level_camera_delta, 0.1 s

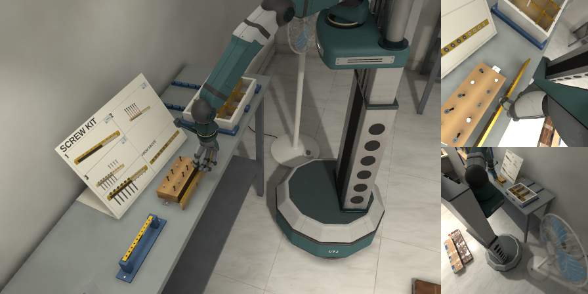R -136 919 834, -32 80 -51, 43 60 67, 0, tips 49 53 115, 20 41 116, 5 43 114. Base. Camera 1837, -6 70 71, 100 8 0

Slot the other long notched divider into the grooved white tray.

R498499502500500500500t500500500i500500500m500500500
